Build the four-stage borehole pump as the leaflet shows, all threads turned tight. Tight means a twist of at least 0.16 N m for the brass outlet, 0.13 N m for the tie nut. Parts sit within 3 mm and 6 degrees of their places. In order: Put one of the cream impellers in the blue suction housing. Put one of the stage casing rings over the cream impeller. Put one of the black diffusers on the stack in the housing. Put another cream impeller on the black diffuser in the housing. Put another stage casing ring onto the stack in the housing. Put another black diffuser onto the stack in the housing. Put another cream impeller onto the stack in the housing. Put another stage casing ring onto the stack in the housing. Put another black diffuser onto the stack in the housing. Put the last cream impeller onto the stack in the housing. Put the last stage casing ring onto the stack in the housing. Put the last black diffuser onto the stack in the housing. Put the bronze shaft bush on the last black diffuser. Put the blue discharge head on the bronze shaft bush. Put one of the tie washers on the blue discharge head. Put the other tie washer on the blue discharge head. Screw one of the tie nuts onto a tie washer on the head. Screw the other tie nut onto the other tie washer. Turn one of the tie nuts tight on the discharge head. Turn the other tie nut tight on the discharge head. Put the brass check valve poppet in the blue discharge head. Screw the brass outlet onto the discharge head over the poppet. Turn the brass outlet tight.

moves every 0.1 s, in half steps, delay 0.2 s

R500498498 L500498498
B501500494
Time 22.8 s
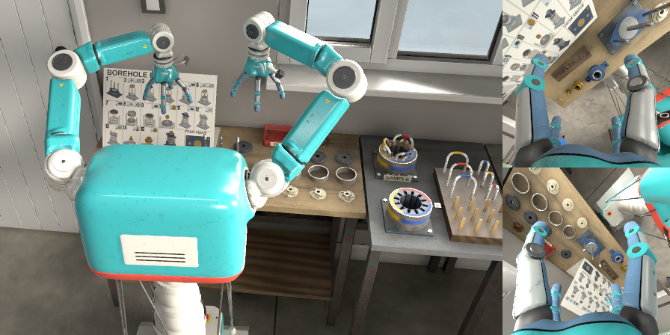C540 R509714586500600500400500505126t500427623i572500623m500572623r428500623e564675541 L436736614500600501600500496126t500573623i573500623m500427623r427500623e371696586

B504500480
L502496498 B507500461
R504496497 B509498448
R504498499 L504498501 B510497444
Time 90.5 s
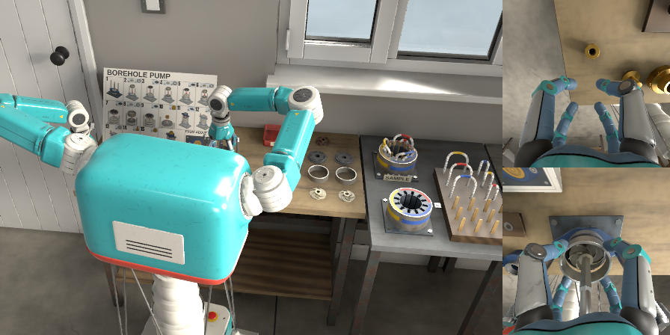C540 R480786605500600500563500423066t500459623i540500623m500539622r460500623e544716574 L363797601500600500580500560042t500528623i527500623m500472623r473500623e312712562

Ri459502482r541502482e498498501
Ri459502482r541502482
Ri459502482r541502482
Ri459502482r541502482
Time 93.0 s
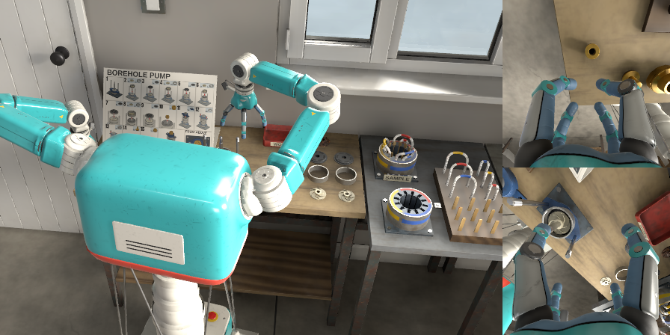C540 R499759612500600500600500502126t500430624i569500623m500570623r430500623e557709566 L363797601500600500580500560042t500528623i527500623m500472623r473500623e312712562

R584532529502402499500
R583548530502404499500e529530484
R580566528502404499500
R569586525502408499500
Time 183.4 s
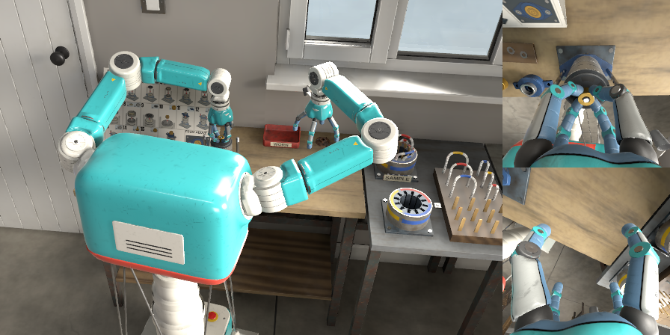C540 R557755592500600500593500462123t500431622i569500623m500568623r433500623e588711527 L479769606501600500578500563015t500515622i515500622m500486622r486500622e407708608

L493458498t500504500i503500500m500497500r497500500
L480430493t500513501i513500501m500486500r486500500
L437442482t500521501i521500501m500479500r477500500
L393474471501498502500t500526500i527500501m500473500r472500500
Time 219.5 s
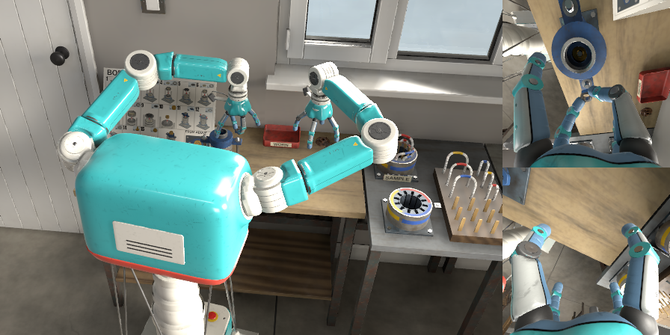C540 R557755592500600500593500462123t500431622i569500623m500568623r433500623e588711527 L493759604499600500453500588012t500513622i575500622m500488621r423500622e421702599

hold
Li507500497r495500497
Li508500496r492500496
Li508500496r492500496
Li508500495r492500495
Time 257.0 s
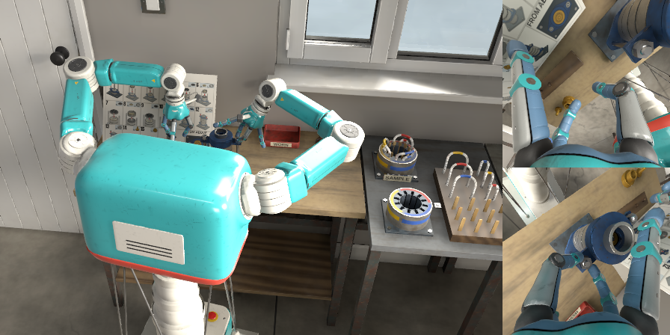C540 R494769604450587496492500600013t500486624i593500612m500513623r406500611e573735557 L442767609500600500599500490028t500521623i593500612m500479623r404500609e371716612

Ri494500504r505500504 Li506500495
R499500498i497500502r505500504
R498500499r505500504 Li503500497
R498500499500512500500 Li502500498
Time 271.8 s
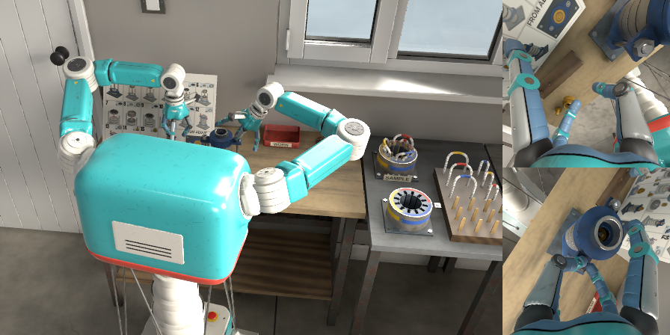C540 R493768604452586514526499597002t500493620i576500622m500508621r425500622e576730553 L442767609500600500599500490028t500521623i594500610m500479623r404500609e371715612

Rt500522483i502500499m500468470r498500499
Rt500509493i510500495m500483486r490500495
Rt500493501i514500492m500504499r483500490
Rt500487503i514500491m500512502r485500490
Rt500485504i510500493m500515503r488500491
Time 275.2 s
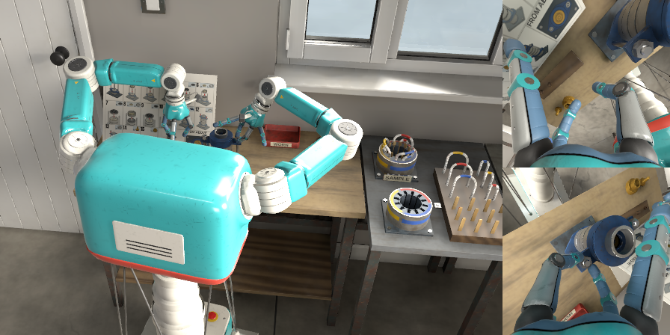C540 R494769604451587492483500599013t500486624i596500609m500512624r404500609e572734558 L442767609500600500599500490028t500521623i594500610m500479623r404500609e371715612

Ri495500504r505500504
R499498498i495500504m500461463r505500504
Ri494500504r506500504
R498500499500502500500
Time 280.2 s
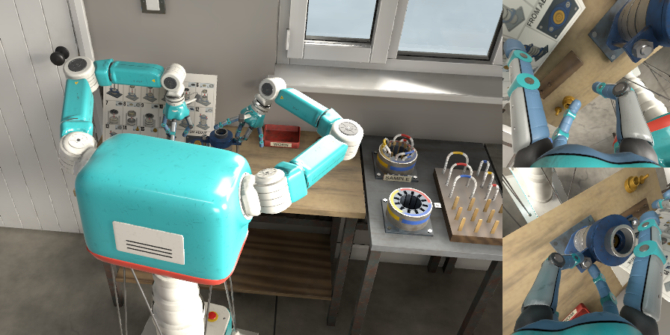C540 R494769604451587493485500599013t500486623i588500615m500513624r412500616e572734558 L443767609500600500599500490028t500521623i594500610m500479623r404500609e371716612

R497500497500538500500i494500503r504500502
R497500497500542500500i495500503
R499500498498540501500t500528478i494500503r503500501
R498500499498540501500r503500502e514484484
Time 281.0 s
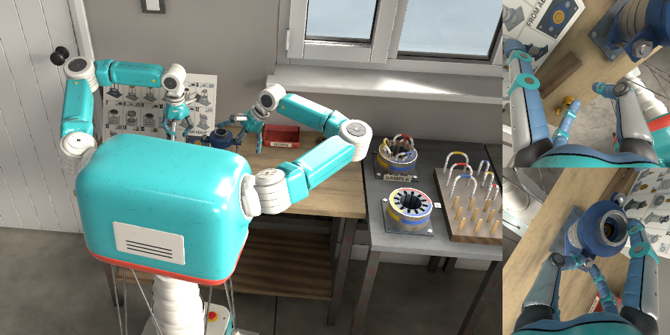C540 R495770603452587514527499596011t500489621i576500622m500513624r421500621e577730552 L443767609499600500599501490028t500521623i594500610m500479623r404500609e371716613

hold
Rt500526481m500459459r501500500
hold
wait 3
Rt500515491m500472481
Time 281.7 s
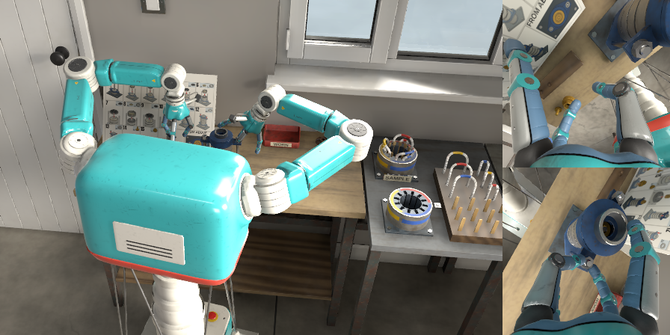C540 R495770603453587516531499595011t500489621i576500622m500513624r425500622e578730552 L443767609499600500599501490028t500521623i594500610m500479623r404500609e371716612

R495498503498500501500t500502499m500497499
Rt500499500m500501500
R494492502500502500500t500498500m500503500
R504466499498506494500t500497500m500504500
R521440494497510488500t500495500i505500498m500507499r495500498 L499496498502504499500
R558438484492514479500t500494501i511500494m500506499r489500494 L507492496510526497500
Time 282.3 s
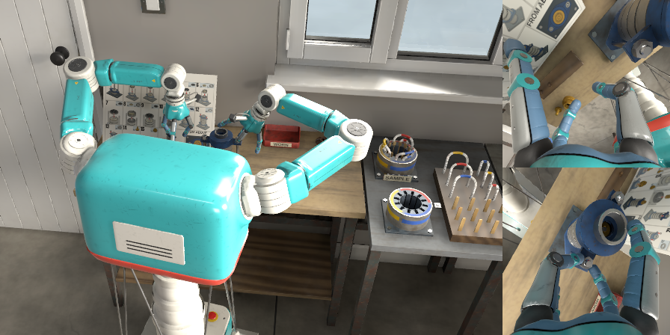C540 R494769604453587515531500595016t500486622i576500622m500515624r425500622e577729552 L443767609500600500599500490028t500521623i594500610m500479623r404500609e371716612

R595450477488518472500t500496501i512500493m500504499r488500493 L517490493517550495500
R613460474486520471500i511500493m500501500r489500493 L529486492524568489500
R616468471486520473500i510500493r490500493e525460448 L537482492527580484500e501494498
R616478471484520473500t500499501i508500494r492500494e521466449 L543480491526586481500
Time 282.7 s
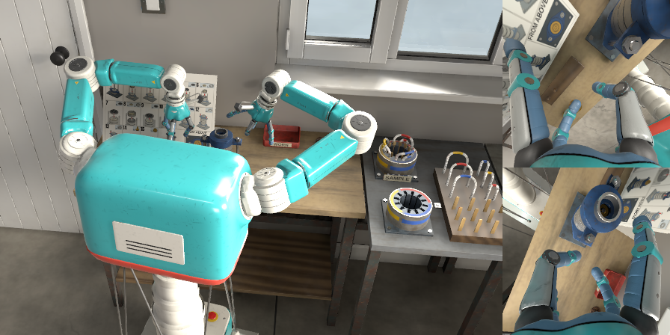C540 R507758601468593515541500591027t500481622i584500617m500521623r417500618e579720548 L444766609502600507596500471028t500521623i594500610m500479623r404500609e372715613

R613484474482520472500i506500495r494500495 L545480490522588475500
R592496479483520474500i504500497r496500497 L542488493517588473500
R567506486486516479500r497500498 L538492496514584469500
R535506491493510488500 L528500495509570473500
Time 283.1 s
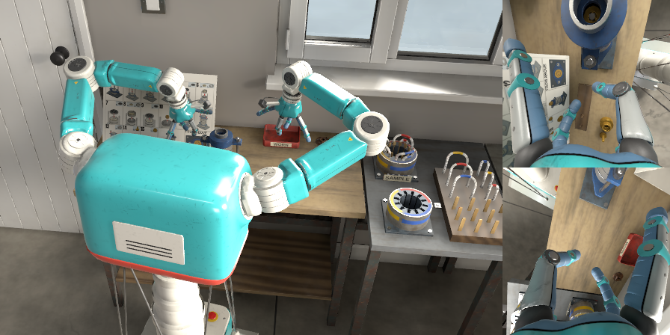C540 R530753596487599508552500585028t500480623i593500611m500521623r407500611e584713537 L453763608520596518566500425028t500521623i594500610m500479623r404500609e371716613

R511502495497504495500 L516506498505554480500
R499498498 L508504500501530489500
L502500499501510496500
hold
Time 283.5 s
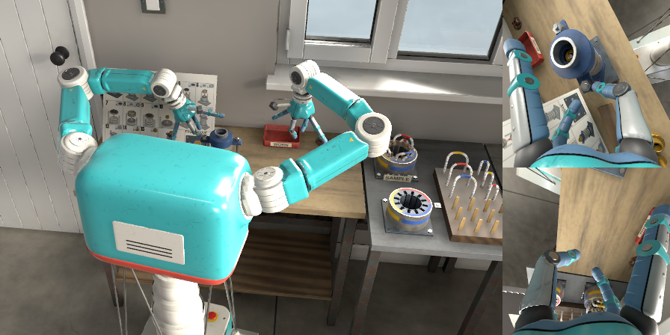C540 R543754593500600500561500579028t500479624i596500608m500521623r403500608e585712535 L461763607547588507515500401028t500521623i594500610m500479623r404500609e364725613

L499496496
hold
hold
hold
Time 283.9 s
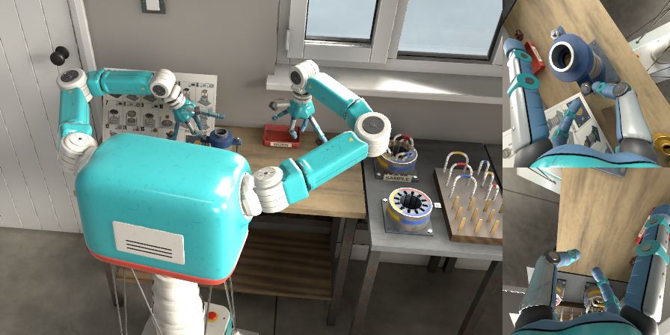C540 R543754593500600500561500579028t500479624i596500609m500521623r404500608e585712536 L461763607550587503506501400028t500521623i594500610m500479623r404500609e364726613

hold
hold
L499500498
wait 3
L506508498498500501500
L514518498
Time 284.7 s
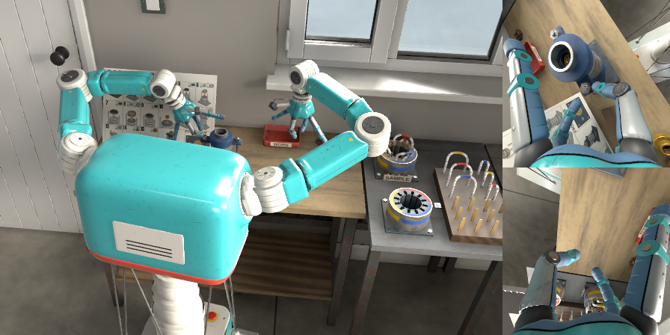C540 R543754593500600500561500580028t500479624i596500609m500521623r404500608e585712536 L461763607550587503506501400028t500521623i594500610m500479623r404500609e364726613

L516518500
L513514501
L506508498
hold
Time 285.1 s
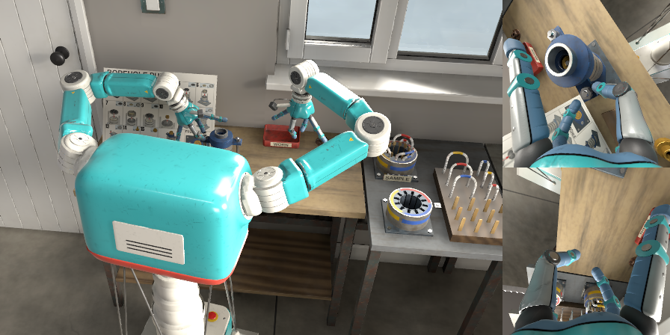C540 R543754593500600500561500580028t500479624i596500609m500521623r404500608e585712536 L464767607550587503506500400028t500521623i594500610m500479623r404500609e366728613

hold
Lt500496500i502500498m500505500
Lt500495500
Lt500495500m500506500
Lt500495500m500506500
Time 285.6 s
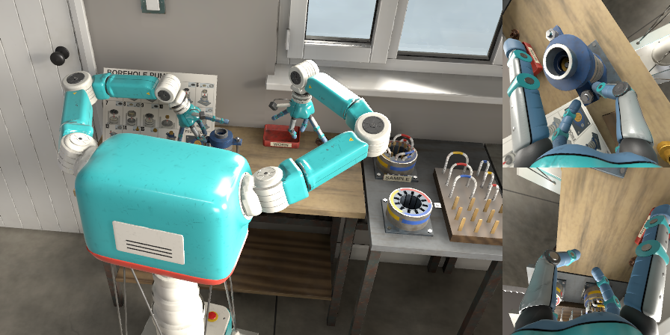C540 R543754593500600500561500580028t500479624i596500609m500521623r404500608e585712536 L465768607550587503506500400027t500520623i594500610m500480623r404500609e367729614

Lt500495500m500506500
Lt500495500m500506499
Lt500494497i502500498m500510495
Lt500483488i500500499m500527481r503500502
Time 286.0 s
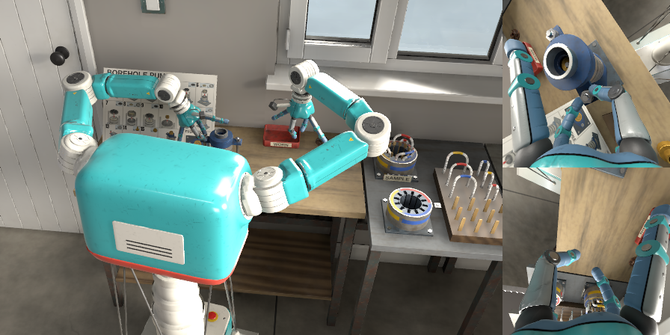C540 R543754593500600500561500579028t500479624i596500609m500521623r404500608e585712536 L465768607550587503506500400016t500515623i594500611m500485624r404500609e367729614

Lt500473479i498500502m500539465r505500504
Lt500477483i495500504m500535471r505500504
Lt500476483i495500504m500535470r505500504
Lt500481488i495500504m500529479r505500504
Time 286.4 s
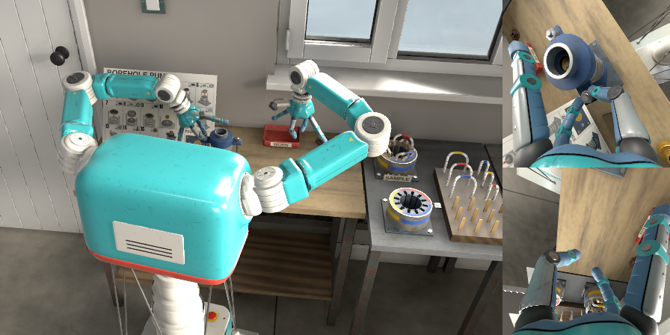C540 R543754593500600500561500580028t500479624i596500609m500521623r404500608e585712536 L465768607550587503506500400013t500513623i591500613m500486624r407500611e367729614

L499500498t500486492i495500503m500523486r506500504
Lr506500504
L502500499500504500500t500485491i498500501m500525484r506500504
L502500499500524500500t500482488i496500502m500529479r506500503
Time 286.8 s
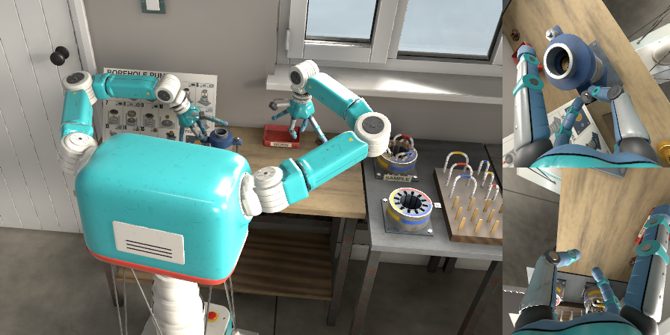C540 R543754593500600500561500580028t500479624i596500609m500521623r404500608e585712536 L465768607550587503506500400013t500513623i585500617m500486624r413500616e367729614

L501500502499544498500t500479486i495500503m500532475r506500503
L501500502499552498500t500476483m500535471
L502500499500554500500t500473480i496500502m500537467r505500502
L502498499500556500500t500470476i498500501m500539462r504500502e524512504
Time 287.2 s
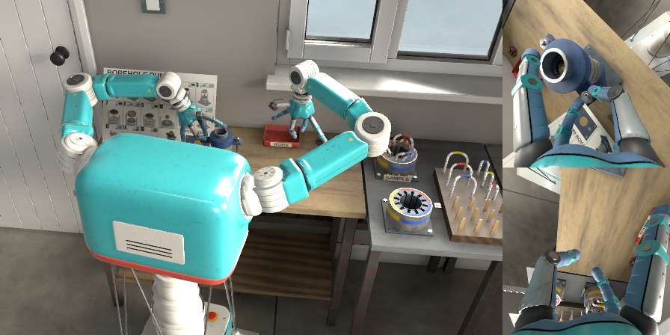C540 R543754593500600500561500580028t500479624i596500609m500521623r404500608e585712536 L465768607550586492485500401013t500513623i581500620m500487623r420500620e367731614

L501500498499558498500
L499502498500558500500i499500500
L493500506500552500500t500473478m500536465
L491498506500532500500
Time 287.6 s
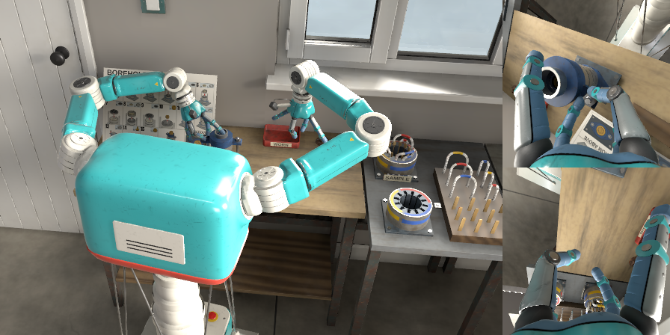C540 R543754593500600500561500579028t500479624i596500609m500521623r404500608e585712536 L466768607543586473446500416007t500511622i578500621m500490621r424500622e371734614

L489498505501512502500t500474479i498500501m500534467
L491498505
hold
hold
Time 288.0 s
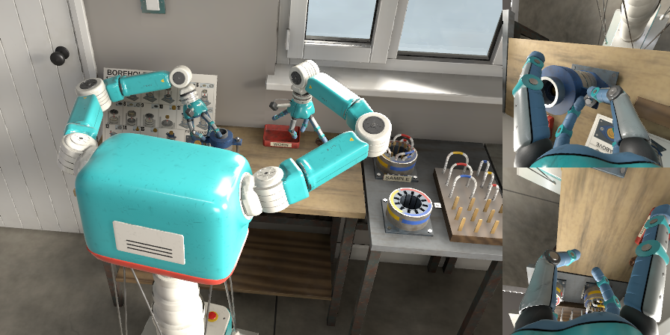C540 R543754593500600500561500580028t500479624i596500609m500521623r404500608e585712536 L466768607537586465432500427006t500511622i576500621m500491621r425500622e376736615

hold
Lt500485491m500520486
Lt500500501m500501500
Lt500502500m500499500
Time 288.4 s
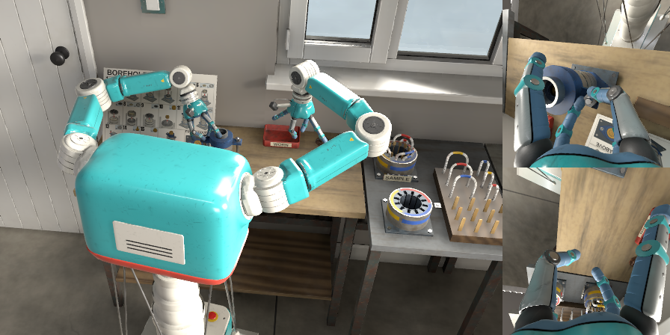C540 R543754593500600500561500580028t500479624i596500609m500521623r404500608e585712536 L466768606537586465432499427006t500511622i575500622m500491621r425500622e376736615

Lt500503500m500498500
Lt500503499m500497499
Lt500504499i506500497m500495500r494500497
Lt500505500i512500494m500493501r487500493
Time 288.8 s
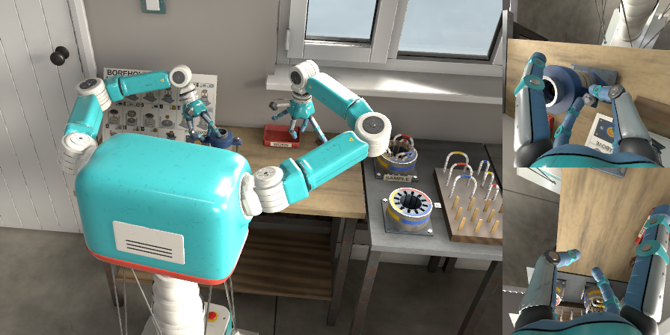C540 R543754593500600500561500580028t500479624i596500609m500521623r404500608e585712536 L465768607536586465431500428014t500515623i575500622m500488622r425500622e376735615

Li512500493m500492502r486500492
Li511500493m500491503r487500492
Lm500491503r490500493
L499498498500486500500i506500495m500491503
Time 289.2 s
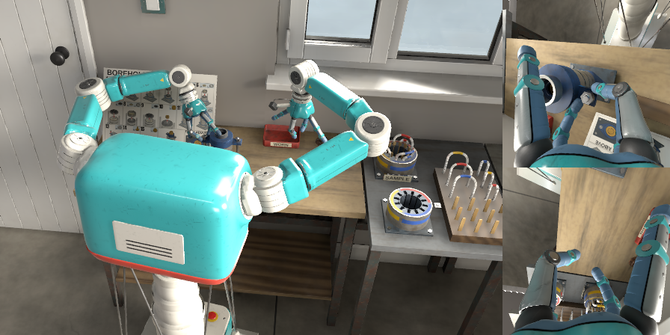C540 R543754593500600500561500580028t500479624i596500609m500521623r404500608e585712536 L465768607536586465431500428023t500520623i587500616m500484621r413500616e376735615

L498498499500462500500i503500497m500491503r496500497
L496498499501444502500i503500497m500492503r498500498
L497496497501440502500m500500501
L498494494500440500500m500504499
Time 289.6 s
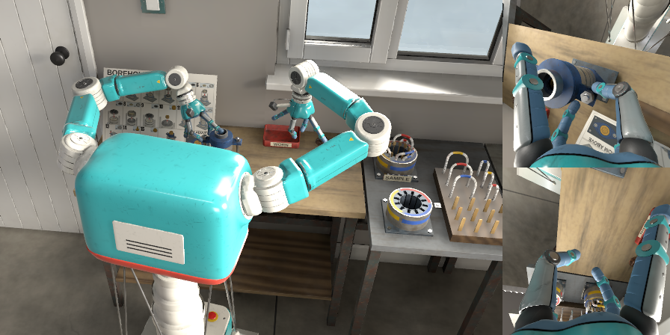C540 R543754593500600500561500580028t500479624i596500609m500521623r404500608e585712536 L465768607542586472445499416031t500520623i589500614m500476624r405500610e373735615

L498496494500438500500m500505499e478472496
L499498496500452500500
L499496496500478500500
L499496498
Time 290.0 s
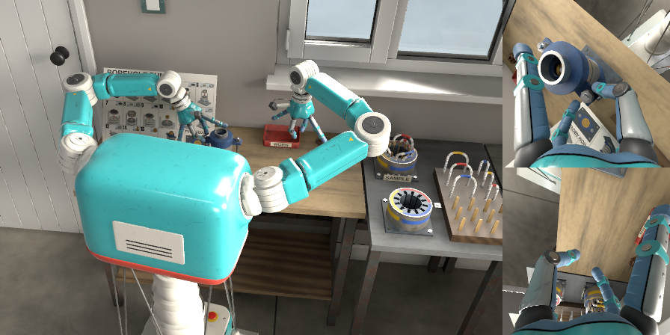C540 R543754593500600500561500580028t500479624i596500609m500521623r404500608e585712536 L465768607550587493487500401029t500520623i589500615m500478624r404500609e367730614

hold
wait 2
L499496498t500496501i507500494m500506500
hold
Lt500495500m500506500
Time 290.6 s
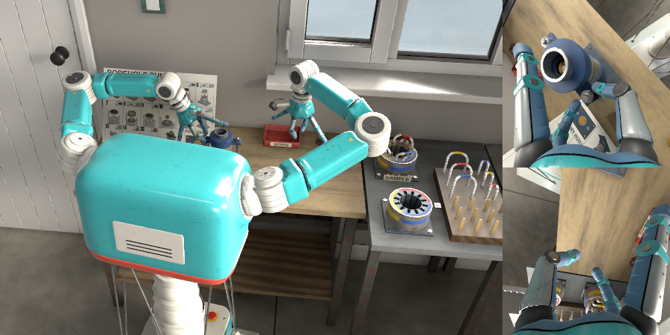C540 R543754593500600500561500579028t500479624i596500609m500521623r404500608e585712536 L465768607550586496492500400028t500520623i589500614m500479623r404500609e366729613

L500498500t500494500m500506500
Lt500494500m500506500
L501500498500504500500t500498500m500506500
L502500499500524500500t500493496m500510495
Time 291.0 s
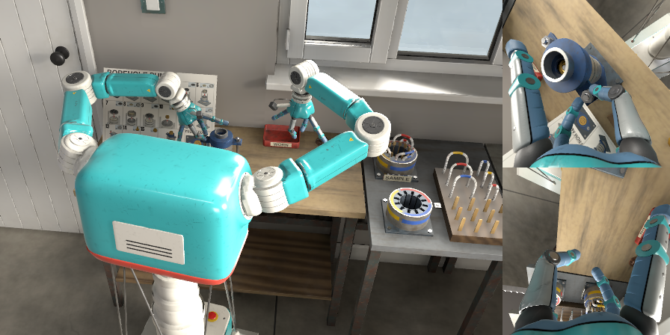C540 R543754593500600500561500579028t500479624i596500609m500521623r404500608e585712536 L465768607550586496492500400015t500515624i593500611m500486624r404500609e366729613

L501500502500548500500t500481488i500500499m500527481r504500503
L502500499500560500500t500471478i498500502m500538464r505500504
L502498499499562498500t500468474i496500504m500541459r505500504
L501500498499562498500i495500503r505500504
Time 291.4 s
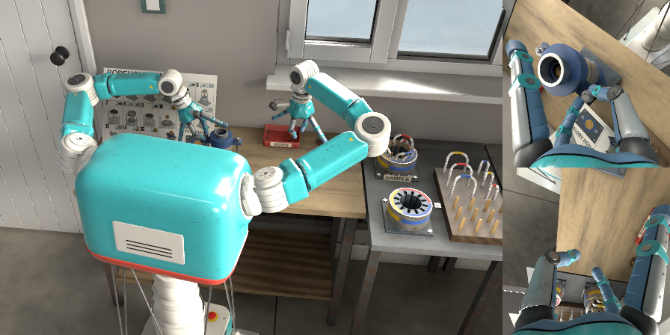C540 R543754593500600500561500579028t500479624i596500609m500521623r404500608e585712536 L465768608547587484469500405014t500514624i592500612m500487624r406500610e367731614

L500498500500558500500t500469475i495500503m500538463r505500504
L499498498500536500500i494500504m500538464r506500504
L498498499500514500500i494500503r506500504
Lt500473478i494500503m500536465r506500504
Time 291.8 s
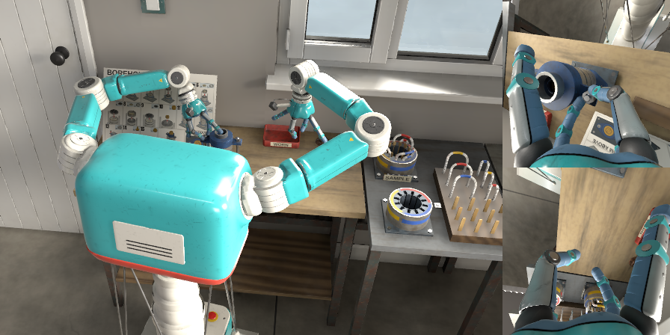C540 R543754593500600500561500580028t500479624i596500609m500521623r404500608e585712536 L465768607538586467435500424011t500514623i587500616m500489622r411500614e374735615

Li494500503r506500503
Li494500503r506500503
Lr505500503
Lm500536464r505500503
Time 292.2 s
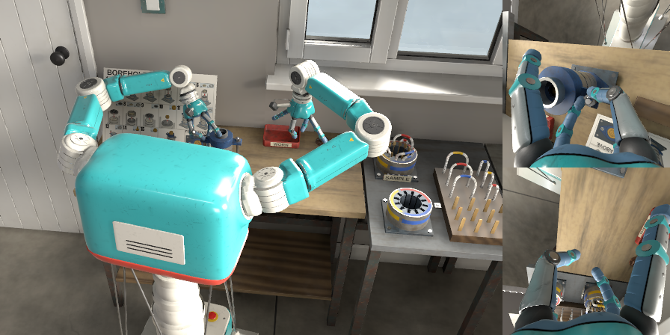C540 R543754593500600500561500580028t500479624i596500609m500521623r404500608e585712536 L466768606537586464431500428006t500511622i580500620m500491622r419500619e376735615

hold
hold
Lt500480486m500528477r501500500
Lt500494497m500510495r499500499
Lt500501500m500499500
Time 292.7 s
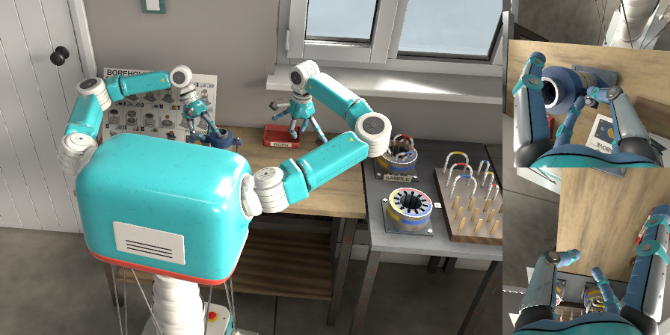C540 R543754593500600500561500579028t500479624i596500609m500521623r404500608e585712536 L466768606537586464431500428007t500511622i576500622m500491622r424500622e376735615

Lt500502500m500498500
Lt500502499m500497499
Lt500503499i502500499m500496499r498500499
Lt500506500i510500495m500493500r491500495
Lt500507500i512500494m500492500r488500493
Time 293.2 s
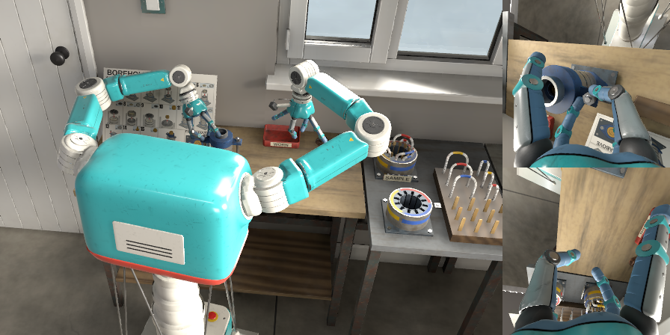C540 R543754593500600500561500580028t500479624i596500609m500521623r404500608e585712536 L465768607537586464430500428014t500515623i576500622m500487622r423500621e376735615

Lt500505500i511500493m500492501r489500493
Lt500501501i510500493m500493502r490500493
L499496498500494500500i508500493m500496502r492500494
L497496497501474502500i508500493m500500501
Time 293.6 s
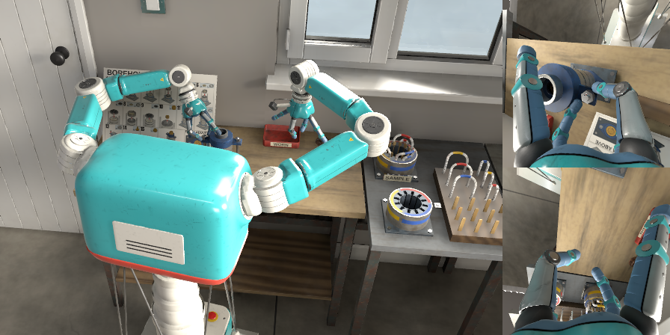C540 R543754593500600500561500580028t500479624i596500609m500521623r404500608e585712536 L465768607536586465431500428027t500521622i588500616m500481622r413500616e376735615

L497496497501456502500t500499500r496500497
L497494497502448499500m500502500
L497496497502450499500i502500498
L497496497500470500500i502500498e482482496
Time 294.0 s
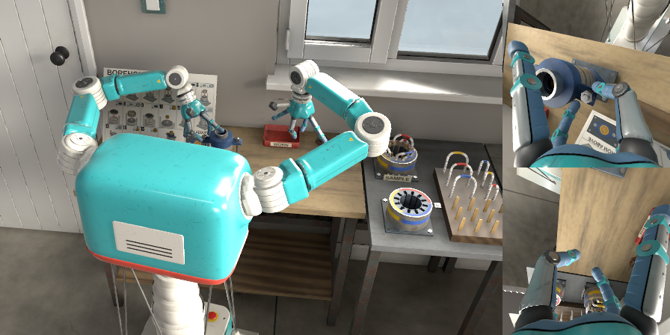C540 R543754593500600500561500580028t500479624i596500609m500521623r404500608e585712536 L465768607541587472445499417029t500521623i592500612m500478623r405500610e372734615

Lm500501500
Li504500496
Li505500496
hold
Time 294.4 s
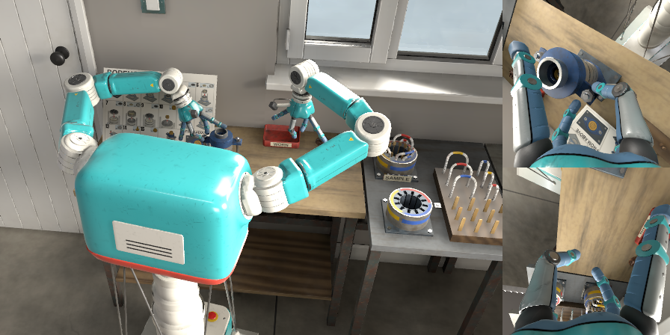C540 R543754593500600500561500579028t500479624i596500609m500521623r404500608e585712536 L464767607547587483466500406028t500520623i592500613m500479623r404500609e368730614

hold
L501498498500498500500
L501500498500496500500
hold
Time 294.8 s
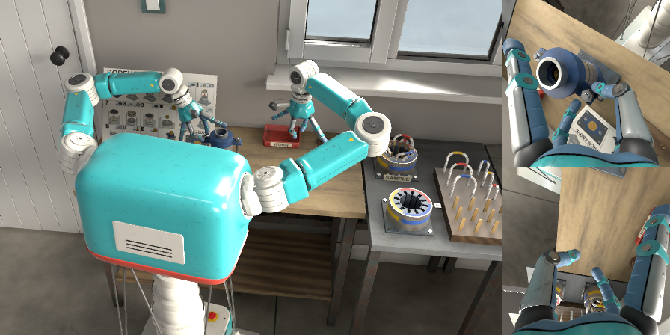C540 R543754593500600500561500580028t500479624i596500609m500521623r404500608e585712536 L464767607547586483466500406027t500520623i595500610m500480623r404500609e368731614

hold
hold
Lt500495500m500505500
hold
Lt500495500m500505500
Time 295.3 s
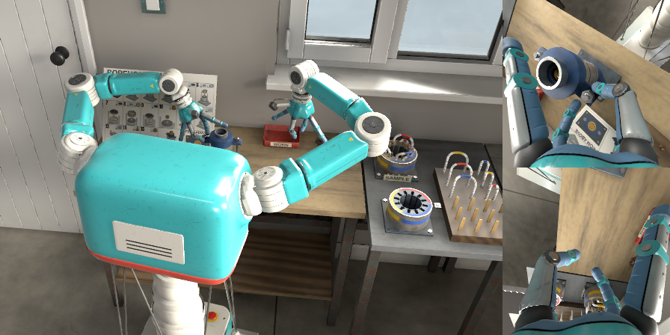C540 R543754593500600500561500580028t500479624i596500609m500521623r404500608e585712536 L465768607547586483467500405027t500520623i596500609m500480623r404500609e368731614

Lt500495500m500506500
Lt500495500m500506500
Lt500499499m500502499
Lt500491495i499500500m500513493r501500501
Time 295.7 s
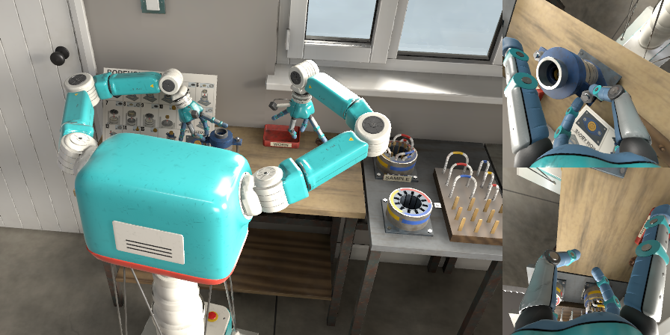C540 R543754593500600500561500580028t500479624i596500609m500521623r404500608e585712536 L465768607547586483467500406017t500515624i596500609m500485624r404500609e368731614

Lt500481487i497500502m500527480r503500502
Lt500472479i495500504m500538466r505500504
Lt500470476i495500504m500540461r505500504
Li496500503m500540462r505500504
Li497500502r505500504
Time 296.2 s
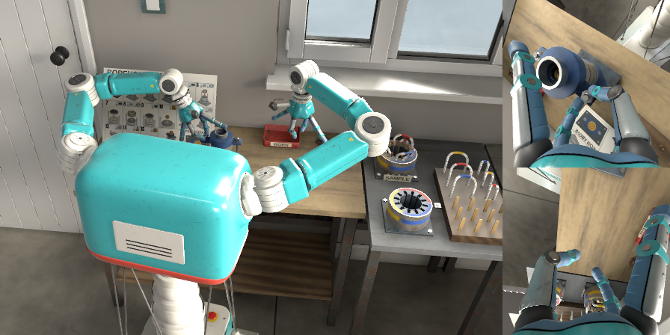C540 R543754593500600500561500580028t500479624i596500609m500521623r404500608e585712536 L465768607547586483467500405014t500513623i592500612m500486623r406500611e368731614

Lr506500504
L499498498r506500504
Li501500499r506500504
L501500498r506500503
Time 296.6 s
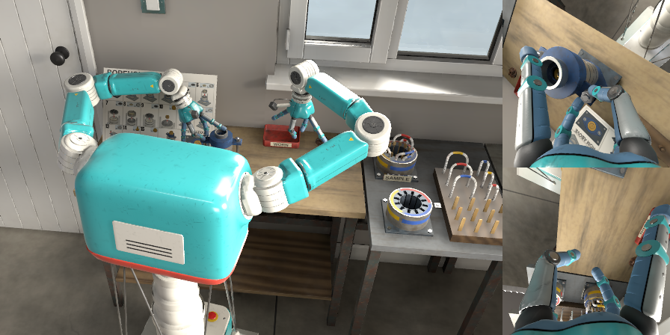C540 R543754593500600500561500580028t500479624i596500609m500521623r404500608e585712536 L465768607547586484468500405014t500513623i584500618m500486623r413500616e368731614

L501500498500514500500
L502500499500536500500
L502500499500554500500r504500502
L500500500500560500500t500471477m500537465r504500502
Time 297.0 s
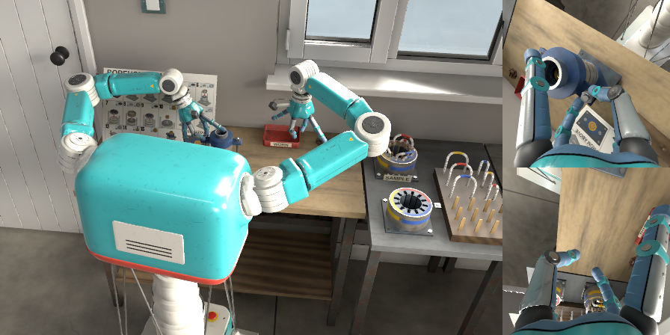C540 R543754593500600500561500580028t500479624i596500609m500521623r404500608e585712536 L465768607547586483467500406014t500513623i581500620m500486623r419500619e368731614

L500498500500546500500
L498498499500522500500m500536467
hold
hold
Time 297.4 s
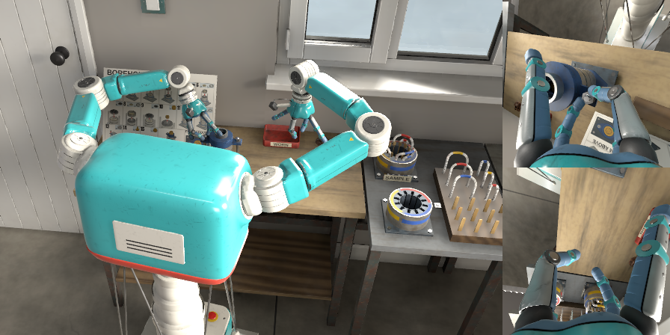C540 R543754593500600500561500580028t500479624i596500609m500521623r404500608e585712536 L465768607537586466433499426010t500513623i581500620m500489621r424500621e375734615

hold
Lt500484490i502500499m500521486
Lt500501500i501500500m500501500
Lt500502500m500499500
